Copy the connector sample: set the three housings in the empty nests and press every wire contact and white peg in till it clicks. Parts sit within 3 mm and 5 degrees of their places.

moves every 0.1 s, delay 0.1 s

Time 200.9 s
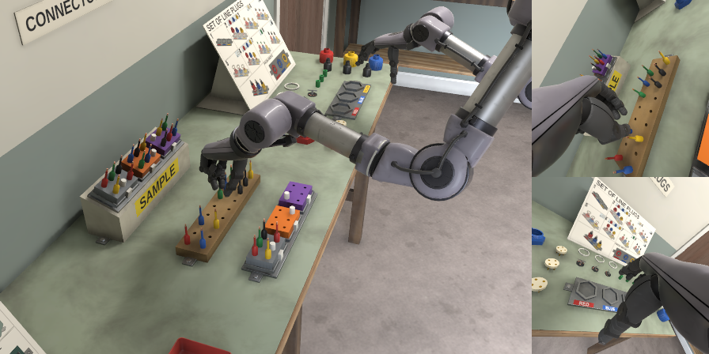C534 R580655629481597513425477562096t515488623i526605624m505606625r484606622l460602603e662633552 L477664496481597488562502422016t515469624i522438625m505437625r489460566l473462559e574624452

L497510539499494499500
L499520519499497500500
L501527504
L500527500
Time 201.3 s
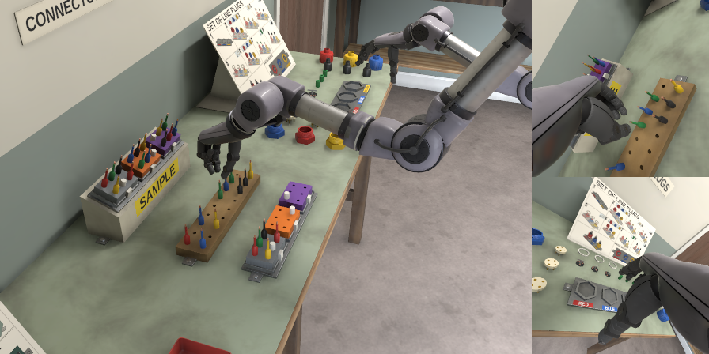C534 R580655630481597513425477562096t515488623i526605624m505606625r484606622l460602603e662633552 L474668513485598485570500429016t515469624i522438625m505437625r489460566l473462559e572625473

L500525501
L500524501
L500517500
hold
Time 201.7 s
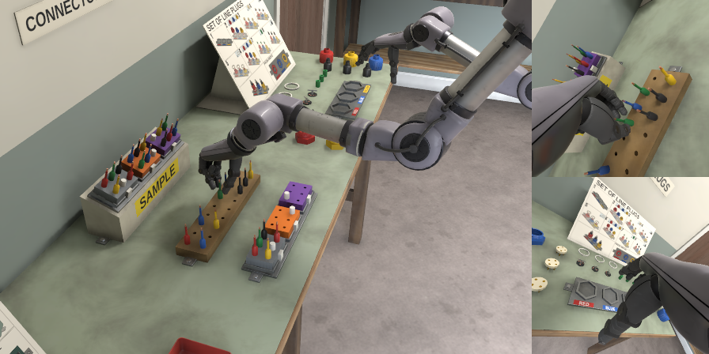C534 R580656629481597513425477562096t515488623i526605624m505606625r484606622l460602603e662634552 L475678514485598485570500429016t515469624i522438625m505437625r489460566l473462559e573625475

hold
hold
Li500501500m500501500
Lt500497500i500505500m500504500
Lt500496500i499505500m500505500
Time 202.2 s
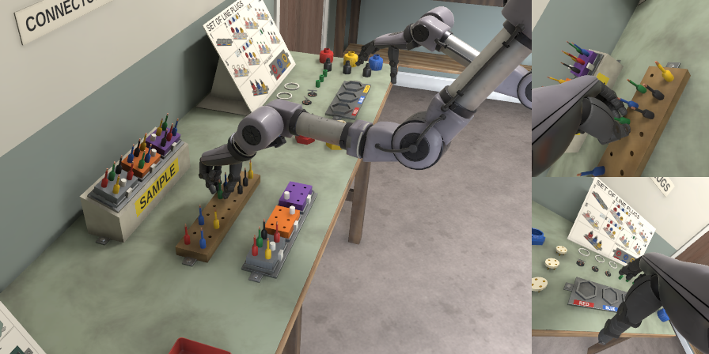C534 R580656629481597513425477562096t515488623i526605624m505606625r484606622l460602603e662634552 L475680513485598485570500429015t515469624i522438626m505438625r489460566l473462559e573625476

Li499506500m500505500
Lt500496500i499506500m500505500
Lt500498500i499506500m500505500
Lt500501500i500501499m500503500
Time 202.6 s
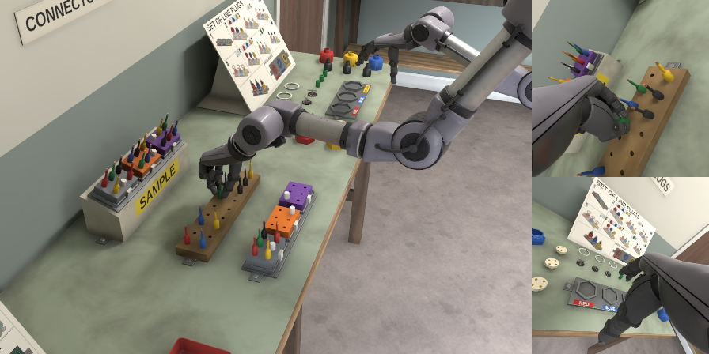C534 R580656629481597513425477562096t515488623i526605624m505606625r484606622l460602603e662634552 L474680514485598485570500429007t515466625i521444626m505443626r489460566l473462559e573625476

Lt501489496i500506497m500504497r500500499
Lt503475490i499512494m500509494r500500497l500500498
Lt505464482i499518492m500515491
Li499518492r500500497l500500497
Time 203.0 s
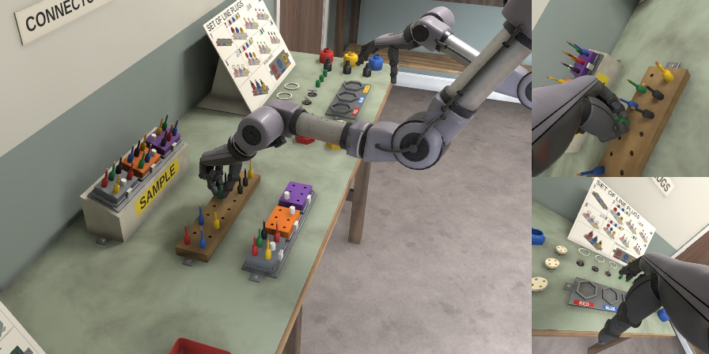C534 R580656629481597513425477562096t515488623i526605624m505606625r484606622l460602603e662634552 L475680514485598485570500429003t515463623i521446625m505445625r489459564l473462558e573625476

L500494500i498519492m500516491r500500497
L500486500t505469484l500500498
L500477499i498519491r500500497l500500498
L501472498500499500500
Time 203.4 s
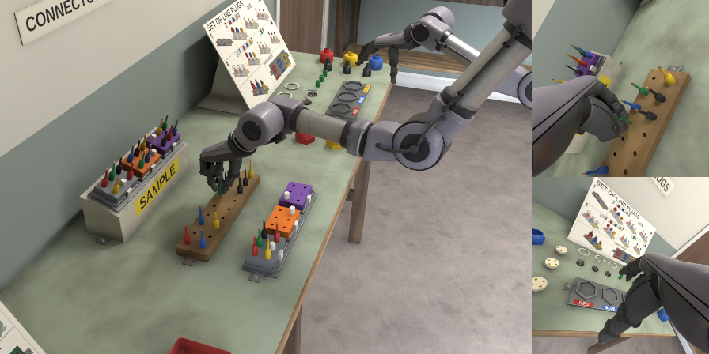C534 R580656629481597513425477562096t515488623i526605624m505606625r484606622l460602603e662634552 L475677514485598485570500429002t515462623i521446626m505445625r489459561l473462556e573625475

L512474490499493498500r500499497l500499498
L527481479498486497500
L540490469498479496500
L546496464498475497500r500499498l500499498
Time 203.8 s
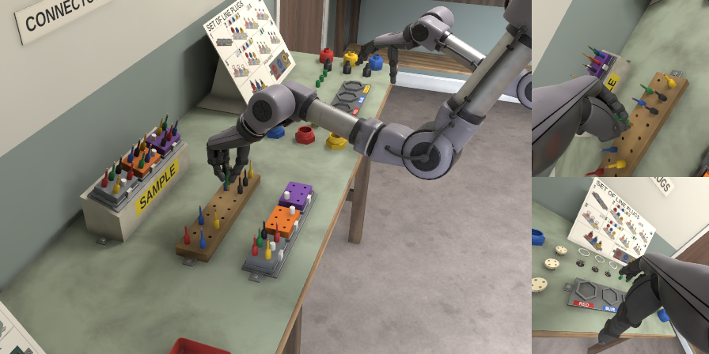C534 R580655629481597513425477562096t515488623i526605624m505606625r484606622l460602603e662634552 L482667508489598482579498438002t515462623i521446625m505445625r488459558l473461553e577627471

L547498462499472499500
L547498462500472501500
L545498463500473502500
L539500467500476503500
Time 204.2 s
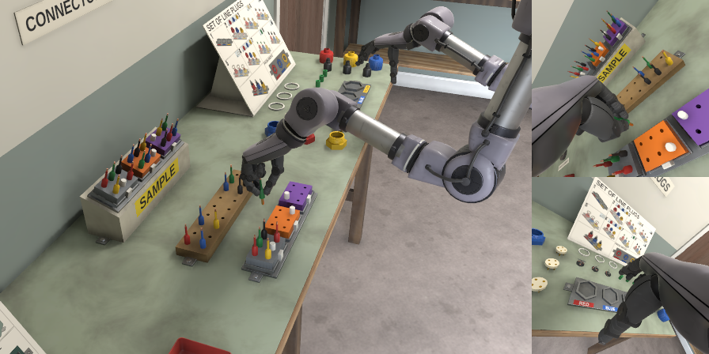C534 R580656629481597513425477562096t515488623i526605624m505606625r484606622l460602603e662634552 L501666493497598479596497472002t515462623i521446625m505445625r488458556l472460552e594633461

L527507478500483503500
L514516489500491502500
L504516497
L500510500
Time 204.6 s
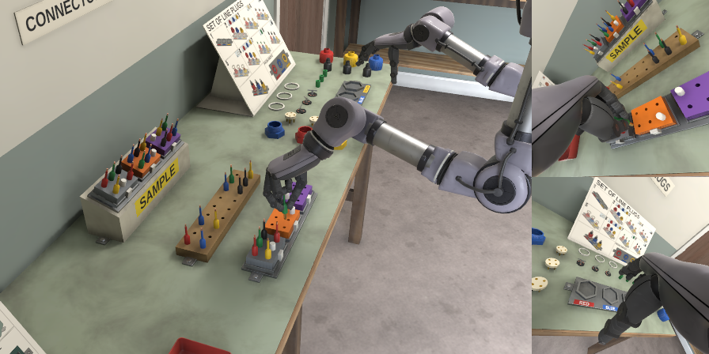C534 R580656629481597513425477562096t515488623i526605624m505606625r484606622l460602603e662634552 L511669485498598479600501492002t515462623i521446625m505445625r488458556l472460552e607634455

L500504500500500499500
hold
hold
L499504500
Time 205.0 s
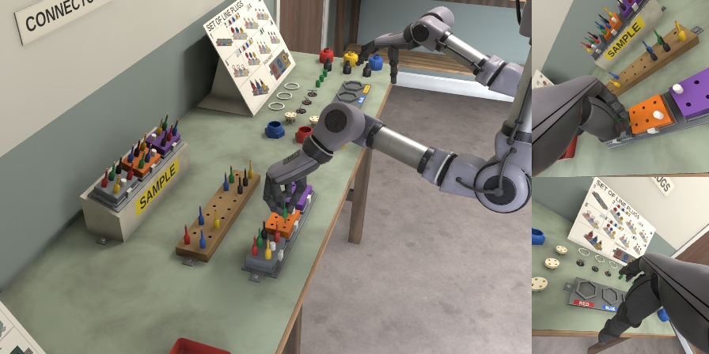C534 R580656629481597513425477562096t515488623i526605624m505606625r484606622l460602603e662634552 L511671485498598479600500492002t515462623i521446625m505445625r488458556l472460552e607634456

L499509500
L499509500
L500508500
L500506500
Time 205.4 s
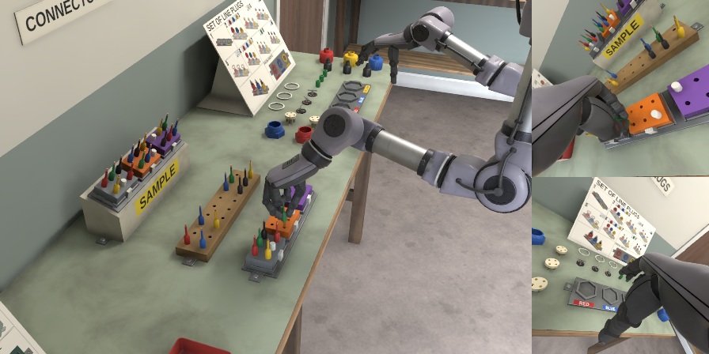C534 R580656629481597513425477562096t515488623i526605624m505606625r484606622l460602603e662634552 L510674485498598479600500492002t515462623i521446625m505445625r488458556l472460552e607634456

L500506500
hold
hold
Lt504469485m500517490r500499500l500499499
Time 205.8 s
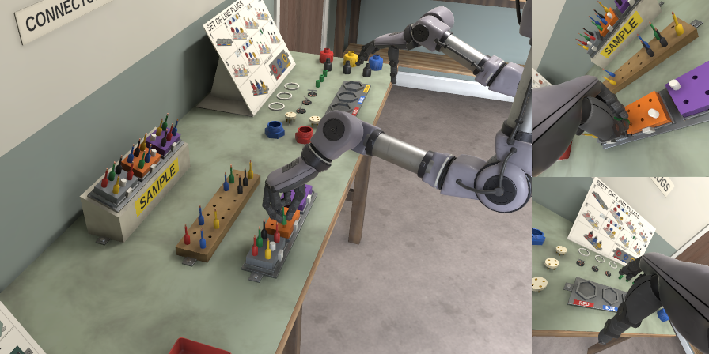C534 R580656629481597513425477562096t515488623i526605624m505606625r484606622l460602603e662634552 L510676485498598479600500492002t515462623i521446625m505445625r488458556l472460552e608634456

hold
L500501500
L501504500
L502509499
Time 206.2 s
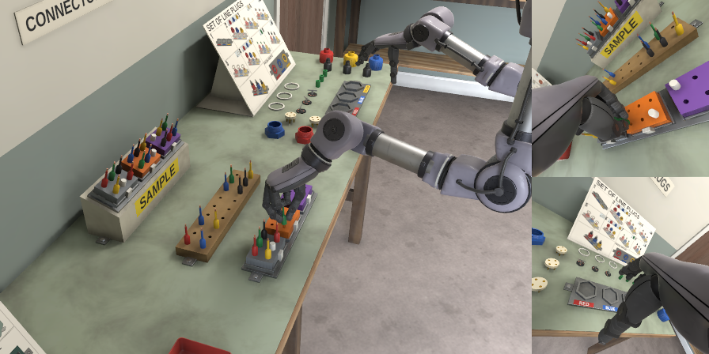C534 R580656629481597513425477562096t515488623i526605624m505606625r484606622l460602603e662634552 L510676485498598479600500492002t514463623i521447625m505445625r488457556l472459551e608634456

L503512499
L505514499
L506515499
L508519498
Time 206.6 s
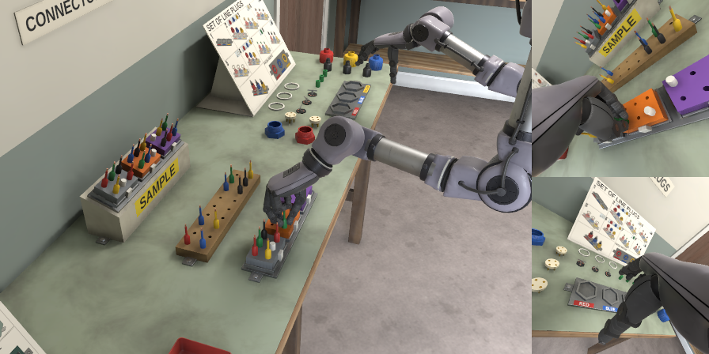C534 R580655629481597513425477562096t515488623i526605624m505606625r484606622l460602603e662633552 L511679485497598479600501492002t514463623i521447625m505445624r488457556l472459551e609634456

L509519497t506467484m500516492
hold
hold
hold
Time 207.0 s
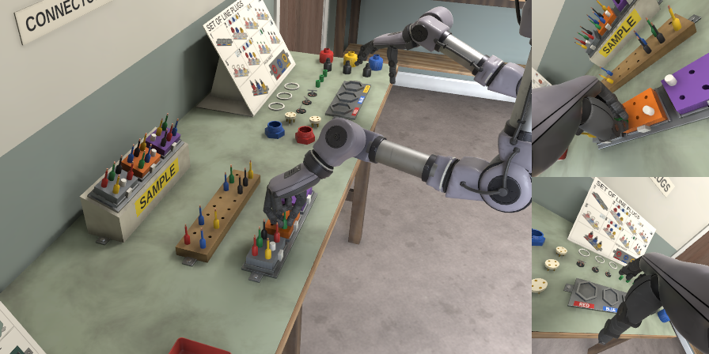C534 R579656629481597513425477562096t515488623i526605624m505606625r484606622l460602603e662633552 L511679485496598479600502492001t514463623i521448625m505445624r488457556l472459551e610634456

L503508499
L499500499
L499497500
L499496500
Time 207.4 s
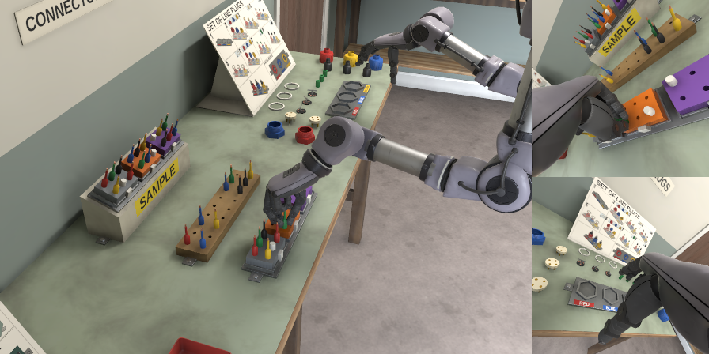C534 R580656629481597513425477562096t515488623i526605624m505606625r484606622l460602603e662634552 L511679485498598479600500492002t514463624i521448625m505445625r488457556l472459551e609634456

hold
hold
L500499499
hold
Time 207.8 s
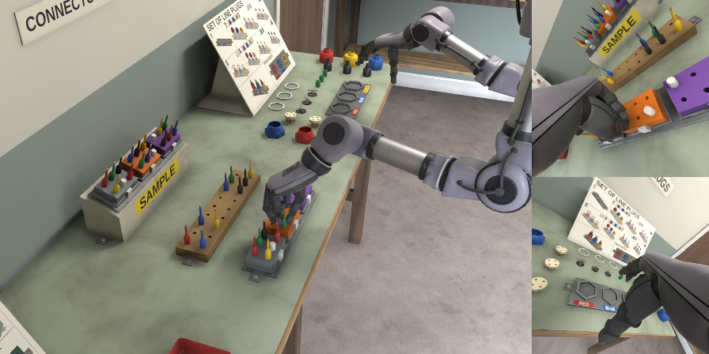C534 R580655629481597513425477562096t515488623i526605624m505606625r484606622l460602603e662634552 L510678485498598479600500492002t514463624i521447625m505445625r488457556l472459551e608634456

hold
hold
L500502500t504472487i499515493m500514492
L500503500t501488496i499506498m500506497
L500503500t500501500i500499500m500500501
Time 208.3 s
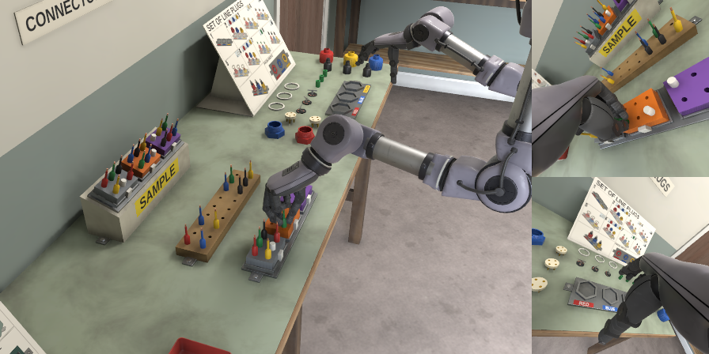C534 R580655629481597513425477562096t515488623i526605624m505606625r484606622l460602603e662634552 L510678485498598479600500492002t514463624i521447625m505445625r488457556l472459551e608634456

Lm500499500
Li500499500m500499500
Lt500500499i500499500m500499500
Lt500501500i500498500m500498500
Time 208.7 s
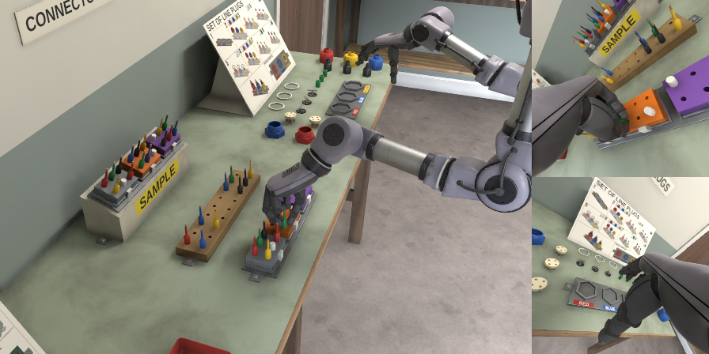C534 R580656629481597513425477562096t515488623i526605624m505606625r484606622l460602603e662634552 L510679485498598479600500492006t514466624i521446625m505443625r488457556l472459551e608634456

Lt500504500i501492500m500494500r500501502l500501502
Lt501505500i501490499m500493499r500501505l501502505
Lt501503500i501492500m500496500r500501505l501503505
Lt501500500i500497500m500499500r500501505l500502506
L500493500i500501501r500501505
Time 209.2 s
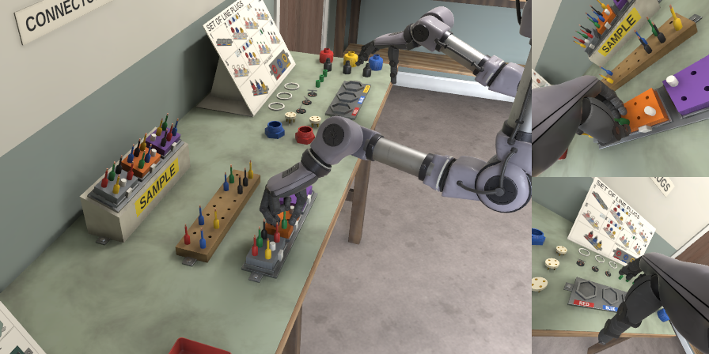C534 R580656629481597513425477562096t515488623i526605624m505606625r484606622l460602603e662634552 L510679485498598479600500492018t515470624i522437624m505437625r488458560l473462555e608634456

L500482500m500501500r500502504l500500503
L496477508500504499500r500501503
L491477520500509498500
L485483536500517497500
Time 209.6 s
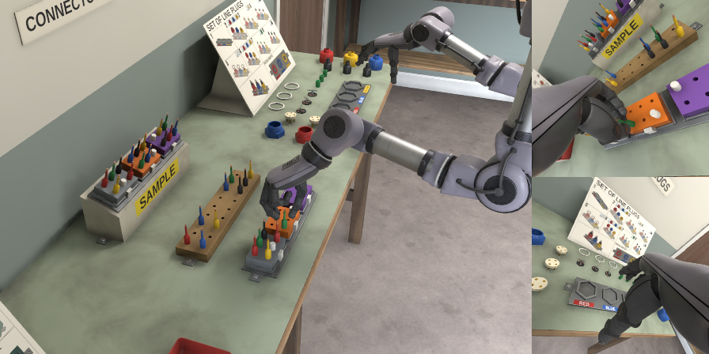C534 R580656629481597513425477562096t515488623i526605624m505606625r484606622l460602603e662634552 L510673485498598479600500490016t515469624i522438625m505437625r489460565l473462559e607634456

L480489549500524496500
L478493556500527496500
L478492558501528498500
L479491559502529501500
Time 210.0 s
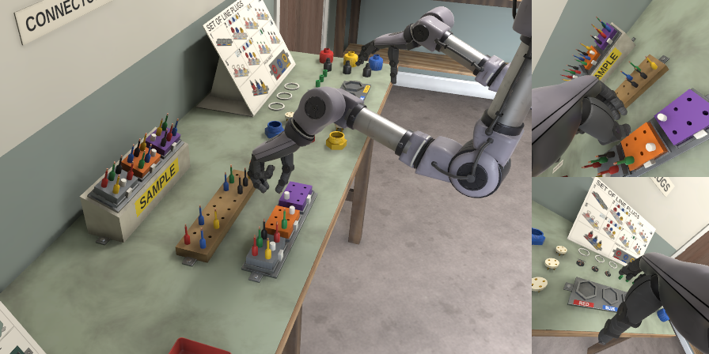C534 R580656629481597513425477562096t515488623i526605624m505606625r484606622l460602603e662634552 L503668503497598479592495462016t515469624i522438625m505438625r489460566l473462559e598634469

L480491557502528503500
L484495552502524503500
L487500544502520504500
L492510528502513503500
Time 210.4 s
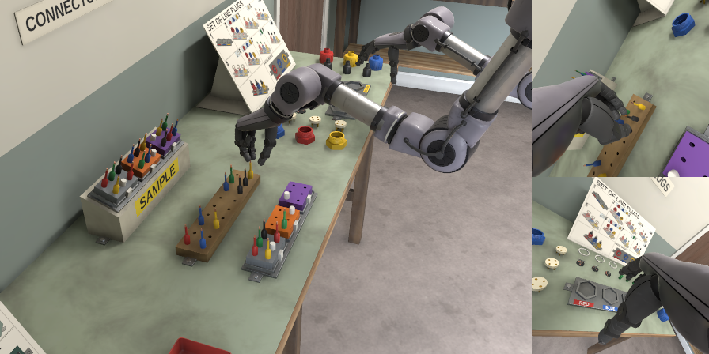C534 R580656629481597513425477562096t515488623i526605624m505606625r484606622l460602603e662634552 L494664527488598484571497430016t515469624i522438625m505438625r489460566l473462559e588630484

L497520511
L500526501
L501527499
L501525499
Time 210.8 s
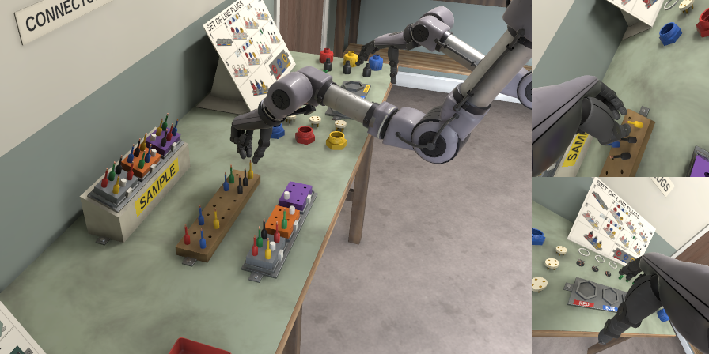C534 R580656629481597513425477562096t515488623i526605624m505606625r484606622l460602603e662634552 L491671534484598487562500422016t515469624i522438625m505438625r489460566l473462559e586628487

L500523499
L500516499
L500507500
hold
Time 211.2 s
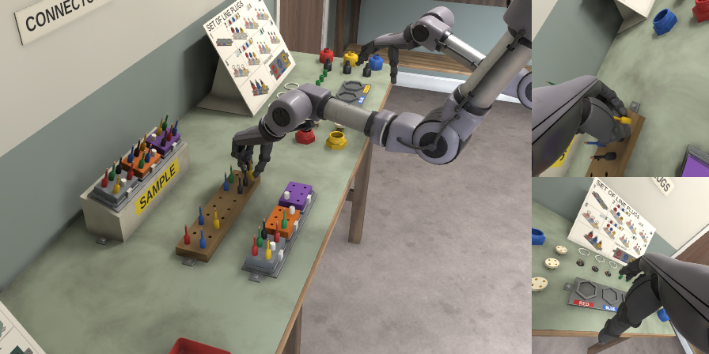C534 R580656629481597513425477562096t515488623i526605624m505606625r484606622l460602603e662634552 L492680534484598487563500422016t515469624i522438625m505438625r489460566l473462559e586628487

hold
Lt500501501i500501500
Lt500498501i500505500m500504500
Lt500496500m500505500
Lt500494500i499506500m500505500
